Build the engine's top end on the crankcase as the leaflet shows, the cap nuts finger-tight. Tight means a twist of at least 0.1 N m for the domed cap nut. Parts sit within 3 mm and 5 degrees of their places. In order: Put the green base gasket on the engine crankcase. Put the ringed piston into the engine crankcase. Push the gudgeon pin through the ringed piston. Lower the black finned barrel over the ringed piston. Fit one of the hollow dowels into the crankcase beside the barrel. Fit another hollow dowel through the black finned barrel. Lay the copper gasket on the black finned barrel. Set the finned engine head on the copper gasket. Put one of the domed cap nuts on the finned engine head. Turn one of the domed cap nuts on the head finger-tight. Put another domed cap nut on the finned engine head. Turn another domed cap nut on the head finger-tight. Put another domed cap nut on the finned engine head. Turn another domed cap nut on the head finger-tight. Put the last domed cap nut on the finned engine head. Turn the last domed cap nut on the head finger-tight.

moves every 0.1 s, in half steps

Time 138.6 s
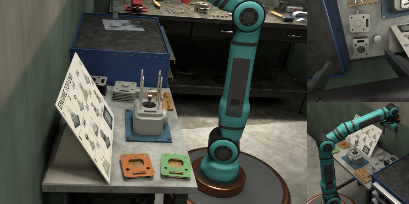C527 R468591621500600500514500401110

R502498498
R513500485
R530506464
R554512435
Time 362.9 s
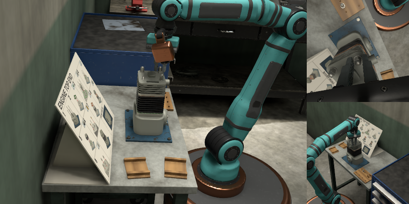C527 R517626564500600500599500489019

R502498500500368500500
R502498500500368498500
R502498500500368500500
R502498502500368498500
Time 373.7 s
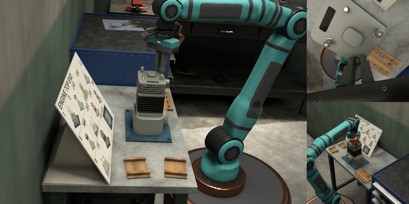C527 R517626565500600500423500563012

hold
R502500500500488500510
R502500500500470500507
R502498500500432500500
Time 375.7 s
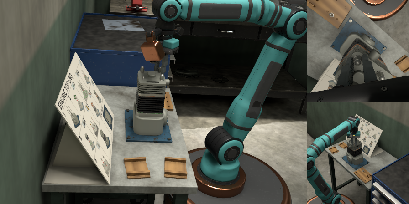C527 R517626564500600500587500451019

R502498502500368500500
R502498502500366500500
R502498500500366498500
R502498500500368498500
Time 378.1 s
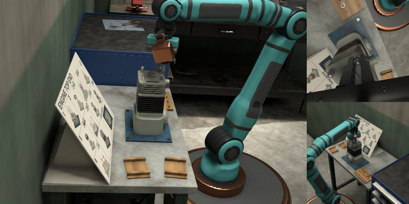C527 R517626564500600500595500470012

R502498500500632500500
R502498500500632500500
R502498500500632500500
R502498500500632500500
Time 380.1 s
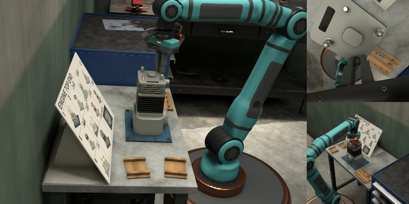C527 R517627565499600500423500564012

R500498500500488500510
R500498500500470500507
R502498500500432500500
R502498500500398500500
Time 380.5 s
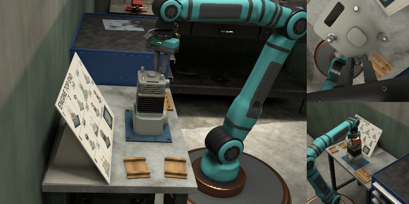C527 R517627565500600500409500541019

R502498500500378500500
R502498500500374500500
R502498500500374500500
R504498500500372500500
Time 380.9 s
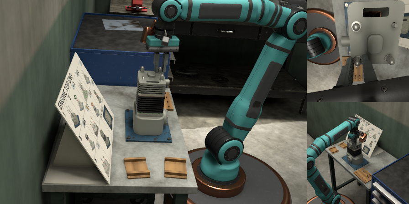C527 R517626564500600500407500464019

R502498500500372502500
R502498500500374502500
R502498502500374500500
R502498500500372500500
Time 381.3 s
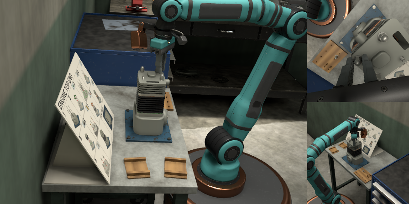C527 R517627564500600500461500408019

R502500500500368500500
R502498500498368500500
R502498502498366500500
R502498502498368500500
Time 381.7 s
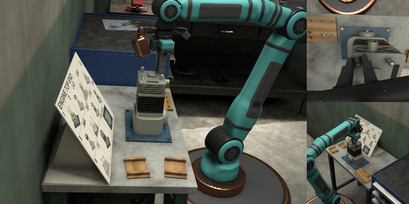C527 R517627564500600500542500409019

R502498500500368500500
R502498500500368500500
R502498500500366500500
R502498502500366500500
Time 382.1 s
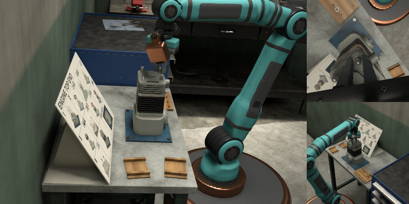C527 R517627564500600500596500471019

R502498502500368500500
R502498500500368500500
R502498500500368500500
R502498500500368500500
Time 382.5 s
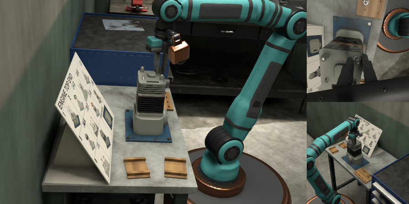C527 R517627564500600500586500552019

R502498500500368498500
R502498500500380498500
R502498500500398500500
R502498502500428500500
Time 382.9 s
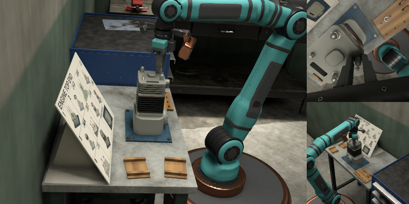C527 R517627564500600500530500595019

R502498502500456500481
R502498500502478500500
hold
hold
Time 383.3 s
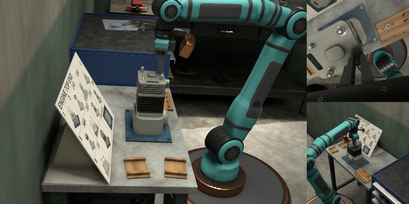C527 R517626565500600501516499599012

hold
R502500500500530500500
R502500500500572500500
R502500500500610500500
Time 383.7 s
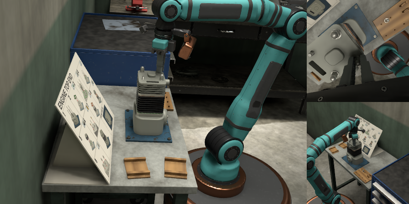C527 R517627565500600500541499591012

R502500500500626500500
R502500500500628500500
R502500500500628500500
R502500500500628500500
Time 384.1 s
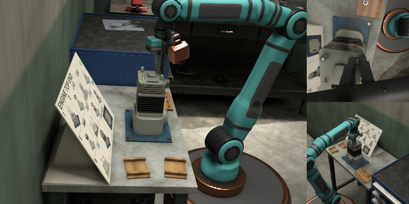C527 R517627565501600500594499533012

R502500500500630500500
R502500500500630500500
R502500500500628500500
R502500500500628500500
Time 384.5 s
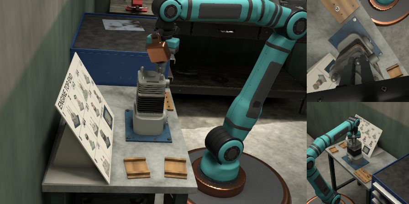C527 R517627565501600500589499454012

R502500500500628500500
R502500500502628500500
R502500500502628500500
R502500500500628500500
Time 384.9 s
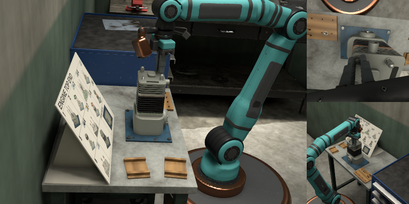C527 R517627565500600500528500404012

R502500500500630500500
R502500500500630500500
R502500500500630500500
R502500500500628500500
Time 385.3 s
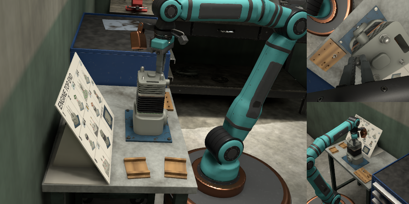C527 R517627565500600499449500414012

R502500500502628500500
R502500500502628500500
R502500500502628500500
R502500500500600500500
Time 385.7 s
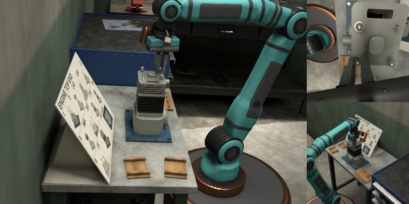C527 R517627564500600500403500476013

R502500500500558500500
hold
hold
hold
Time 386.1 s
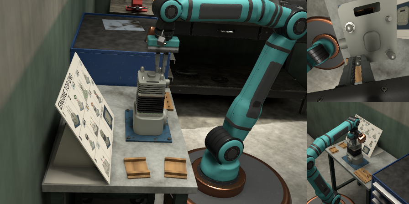C527 R517627564500600500400500491013

R502500500500502500510
R502500500500502500506
hold
hold
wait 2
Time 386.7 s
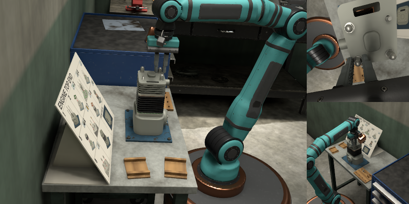C527 R517627564500600500400500492019

R502474500
R502454504500498502500
R501450518497496510500
R500468536495490520500
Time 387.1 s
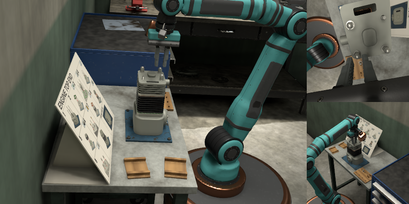C527 R517621566497600499401497490019

R497492552492486541500
R494514560493482556500
R492532567498478566500
R490544571506474568500
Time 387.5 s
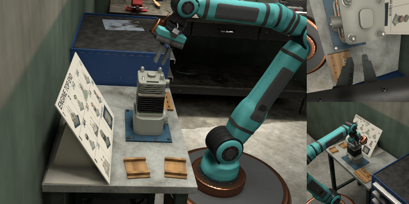C527 R515623577465593493409464479019

R491564579517468551500
R495582586530464530500
R495600586537460508500
R499608578538460492500
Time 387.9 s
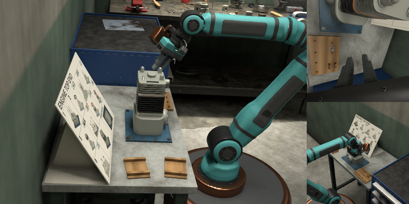C527 R514638592450587498424455453019

R504606562528464468500
R511596545519472447500
R512588531508478433500
R513582523502482434500
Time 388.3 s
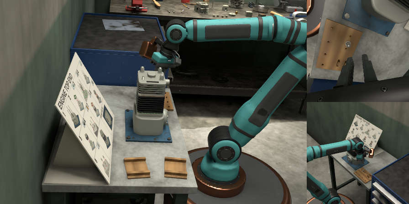C527 R516656600479598501425484435019

R511572515501484448500
R508558508500488466500
R506534504499494482500
hold
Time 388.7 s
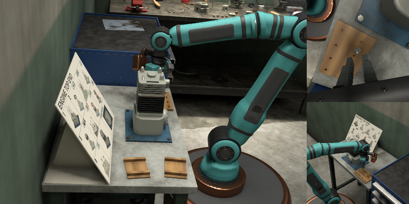C527 R517665601500600499428499431019

R502502500
hold
hold
R502518502502500502500
R504536502502502502500
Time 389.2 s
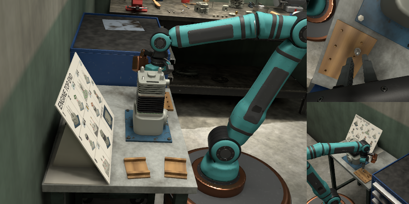C527 R517667601500600500428500431019

R504544502
R502538500
R500532500
R500526500
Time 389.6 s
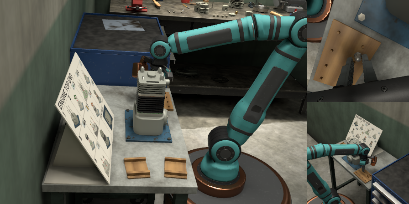C527 R517675601500600500427500431019

R502518500
hold
hold
hold
R500496500500500500481
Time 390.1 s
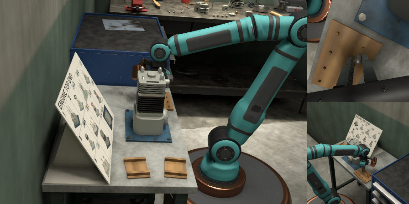C527 R517676601499600500427500431019

hold
hold
hold
R502494500
R502472500500498500500
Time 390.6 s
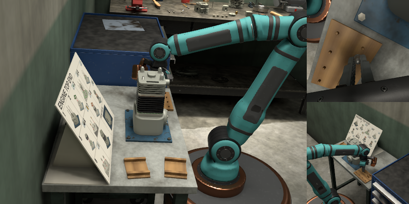C527 R517676601500600500427500431012

R502444500500492500500
R500412494500464500500
R497392488500434500500
R495386480500406500500
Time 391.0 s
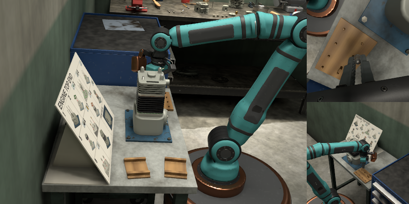C527 R517663600499600501442500419012

R492392474500392500500
R490404469500384500500
R488412463500380500500
R488420461500380498500
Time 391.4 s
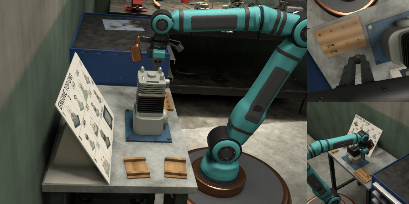C527 R515645595499600501509501400012

R488426459498378498500
R487432457498378498500
R487436453498378500500
R485440449500378500500
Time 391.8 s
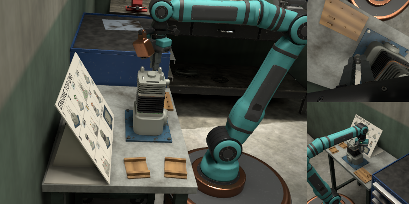C527 R513632587499600500576500435012

R485442447500378500500
R483444443500378498500
R484448439498378498500
R482454433498378498500
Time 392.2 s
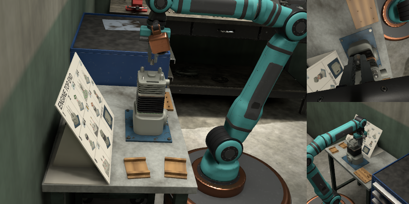C527 R509622577500600500600500506012

R482458427498378498500
R481464419500380500500
R479474411500382500500
R478494405500388500500
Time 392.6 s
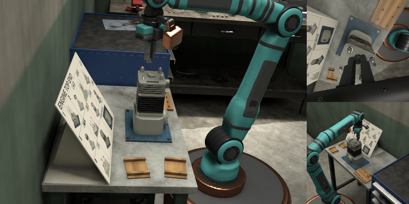C527 R506615563500600500568500574012

R478512405500398498500
R483530423500422500500
R491538448498446500500
R499528476498472500500
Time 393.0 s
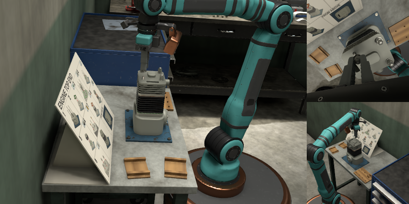C527 R502620548501600501521499598012

hold
hold
hold
R502500502
R502504502
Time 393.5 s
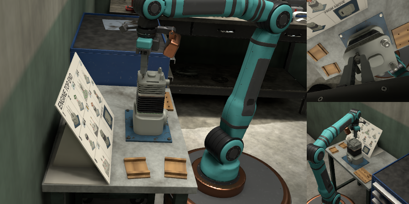C527 R502621547501600500516499599012

R502506502
R502506502
R502506502
R502508500
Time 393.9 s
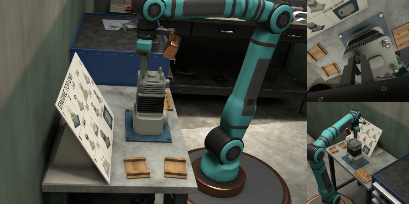C527 R502623547501600500516499599012

R502508500
R502506500
R502504502
hold
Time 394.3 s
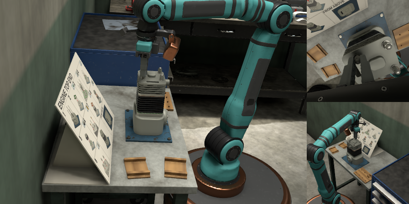C527 R502624547501600500516500599012

hold
R502502502500546500500
R502502502500592500500
R504502502500626500500
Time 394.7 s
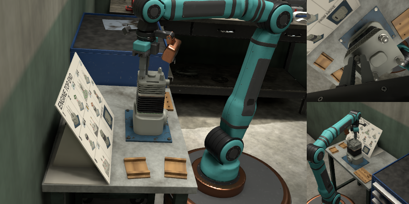C527 R502624547501600500548500588012

R504502502500632500500
R504502502500632500500
R504502502500632500500
R504502502500632500500
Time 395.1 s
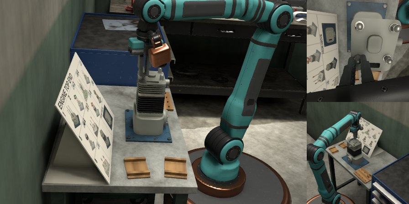C527 R502624547501600499597500524012

R504502502500634502500
R504502502500634502500
R504502502500634500500
R504502502500634500500
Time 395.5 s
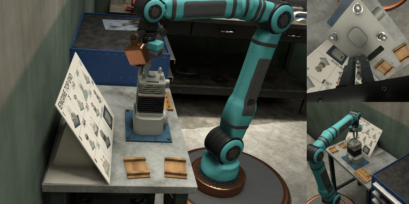C527 R502624547499600499583500444012

R504502502500634500500
R504502502500632500500
R504502502500632500500
R504502502500632500500
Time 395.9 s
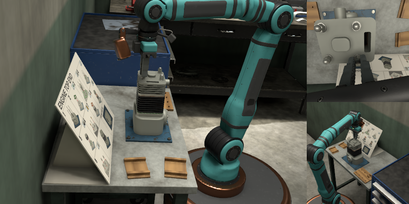C527 R502624547499600500515500401012

R504502502500634500500
R504502500500634500500
R504502500500634500500
R504502500500632500500
